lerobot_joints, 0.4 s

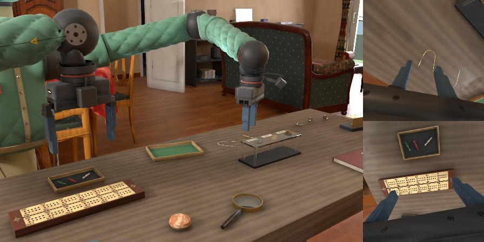R joints 97 26 -84 97 97 -98 71, 770 11 127, 0 0 -100, 0 100 0, 110. L joints -50 112 45 100 103 -81 -133, 733 554 43, 0 0 -100, 36 -93 0, 45. Torso joints 451. Camera 1414 -247 370, -75 59 -29, 62 78 0
{"right_j1.pos": 96.9, "right_j2.pos": 26.2, "right_j3.pos": -83.8, "right_j4.pos": 96.7, "right_j5.pos": 96.9, "right_j6.pos": -98.2, "right_j7.pos": 71.3, "right_grip.pos": 100, "left_j1.pos": -49.6, "left_j2.pos": 112.3, "left_j3.pos": 45.1, "left_j4.pos": 100.2, "left_j5.pos": 102.7, "left_j6.pos": -80.7, "left_j7.pos": -133.1, "left_grip.pos": 41, "t1.pos": 451.1}

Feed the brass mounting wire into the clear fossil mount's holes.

{"right_j1.pos": 96.9, "right_j2.pos": 26.2, "right_j3.pos": -83.8, "right_j4.pos": 96.6, "right_j5.pos": 96.9, "right_j6.pos": -98.2, "right_j7.pos": 71.2, "right_grip.pos": 100, "left_j1.pos": -50.3, "left_j2.pos": 112.4, "left_j3.pos": 45.5, "left_j4.pos": 100.4, "left_j5.pos": 102.1, "left_j6.pos": -80.5, "left_j7.pos": -132.7, "left_grip.pos": 41, "t1.pos": 452.0}
